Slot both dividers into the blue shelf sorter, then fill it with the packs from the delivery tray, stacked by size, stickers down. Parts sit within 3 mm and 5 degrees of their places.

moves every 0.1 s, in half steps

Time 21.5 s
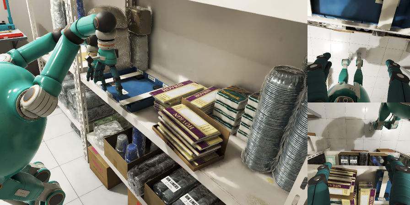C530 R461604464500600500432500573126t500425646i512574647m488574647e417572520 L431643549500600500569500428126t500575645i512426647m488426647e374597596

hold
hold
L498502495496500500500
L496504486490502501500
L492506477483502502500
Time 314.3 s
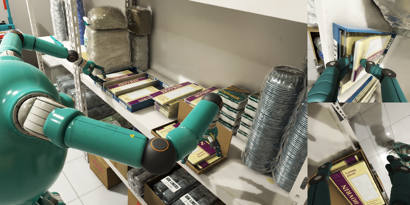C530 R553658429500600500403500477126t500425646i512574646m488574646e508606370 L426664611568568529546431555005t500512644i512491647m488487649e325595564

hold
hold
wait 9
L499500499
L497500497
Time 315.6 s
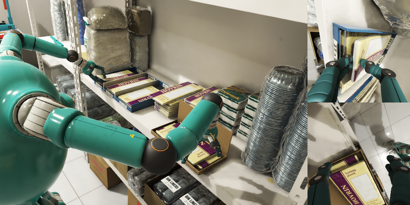C530 R553658429500600500403500477126t500425646i512574646m488574646e508606370 L426664610568568529546431555005t500511644i512491647m488487649e325594564

L496502496
L496502496
L496500496
L496500496
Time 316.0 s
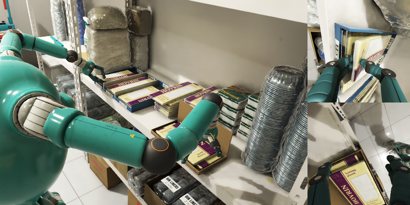C530 R553658429500600500403500477126t500425646i512574646m488574646e508606370 L426664610568568529546431555005t500511644i512491647m488487649e325594564

hold
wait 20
L499500499
L497500497
L496500496
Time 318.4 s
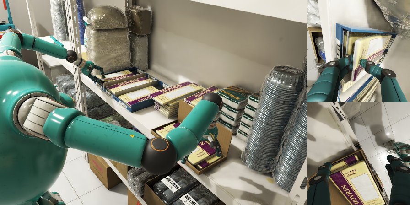C530 R553658429500600500403500477126t500425646i512574646m488574646e508606370 L425664609568568529546431555005t500511644i512491647m488487649e324594563

L497500497500500500500
Lt500501500i500501498m500507496
Lt500507501i500493499m500498497
Lt500511502i500488500m500492498
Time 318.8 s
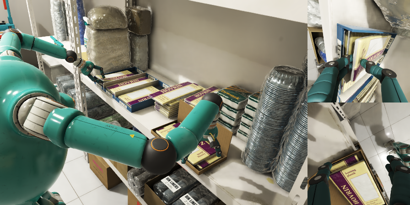C530 R553658429500600500403500477126t500425646i512574647m488574646e508606370 L425664609568567529546430555008t500512643i512489647m488485649e324593563

Lt500512502i500488500m500492498
Lt500510502i500491500m500494498
Lt500504500i500492500m500496498
Lt500501500i500493501
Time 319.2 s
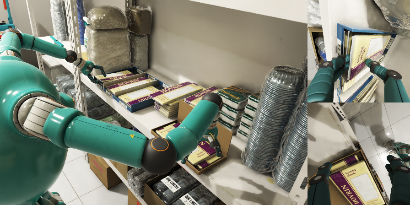C530 R553658429500600500403500477126t500425646i512574647m488574646e508606370 L425664609568568529546430555028t500524646i512481645m488477646e324593563

Lt500499500i500493501
L499500499i500493502
L500498500i500493502
L500496500i500493502m500501500
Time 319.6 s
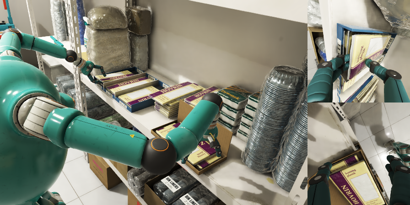C530 R553658429500600500403500477126t500425646i512574646m488574646e508606370 L425663609568568529546431555029t500523645i512479646m488475646e324593563

Li500493502m500502501
L500496500
L500496500m500503500
hold
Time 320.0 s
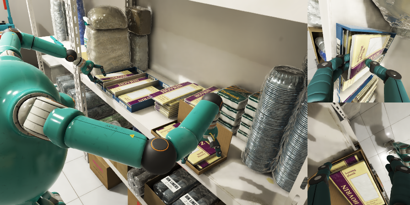C530 R553658429500600500403500477126t500425646i512574646m488574646e508606370 L425663609568568529546431555030t500523645i512477647m488476647e324593563

L494498494m500504500
L454496464m500504500
L418496436
L432500447i500494501
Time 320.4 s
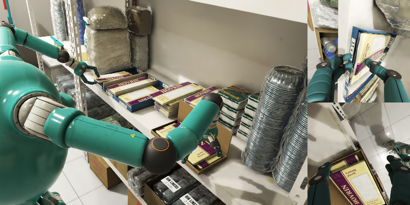C530 R553658430500600500403500477126t500425646i512574646m488574646e508606370 L414662601568568529546430555030t500523645i512474648m488479647e318585559

L475498477i500502499
Li500504499m500499500
Li500504499
hold
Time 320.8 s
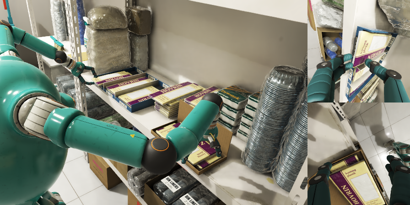C530 R553658430500600500403500477126t500425646i512574646m488574646e508606370 L413662600568568529546431555028t500523645i512477647m488479647e316582557

hold
Li500501500
hold
hold
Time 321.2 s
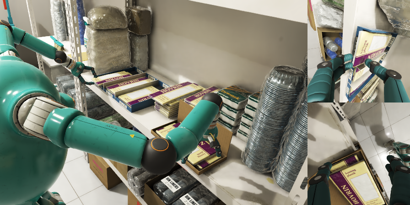C530 R553658429500600500403500477126t500425646i512574646m488574646e508606370 L413662600568568529546431555028t500523645i512478647m488478647e316582557

hold
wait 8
L499498513
L498496526
L499498524
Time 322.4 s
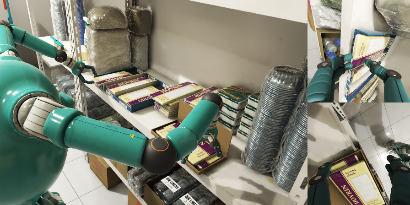C530 R553658429500600500403500477126t500425646i512574647m488574646e508606370 L413662603568568529546431555028t500523645i512478647m488478647e317582558

L505500515
L507500510
L509500508
L509500508
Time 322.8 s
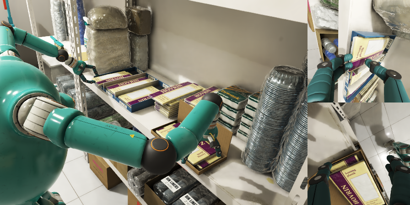C530 R553658429500600500403500477126t500425646i512574646m488574646e508606370 L414662605568568529546431555028t500523645i512478647m488478647e318584559

L510500510
L510500510
L509500508i500501500
L509500508m500500499
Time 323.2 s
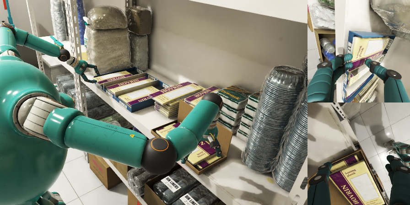C530 R553658429500600500403500477126t500425646i512574646m488574646e508606370 L416662607568568529546431555028t500523645i512478647m488478647e319586559

L510500507
L512500508
L510500510
L509500508
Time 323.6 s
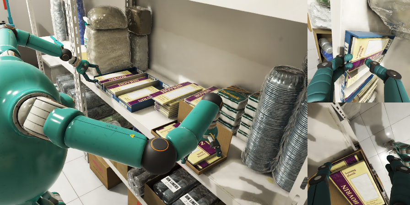C530 R553658429500600500403500477126t500425646i512574646m488574646e508606370 L418662608568568529546431555028t500523645i512478647m488478646e320588560

L509500508m500500501
L509500508
L510502507i500501500
L509502505
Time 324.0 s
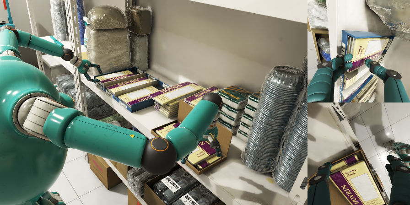C530 R553658429500600500403500477126t500425646i512574647m488574646e508606370 L420662609568568529546431555028t500523645i512478647m488478647e321589561

L506500506
Li500501500
L500500500
L484498488
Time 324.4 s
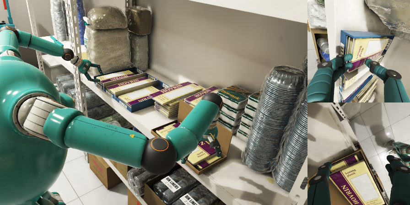C530 R553658429500600500403500477126t500425646i512574646m488574646e508606370 L420662610568568529546431555028t500523645i512478647m488478647e321590562

L467498474
L455502466
L455506463i500499500
L471506475
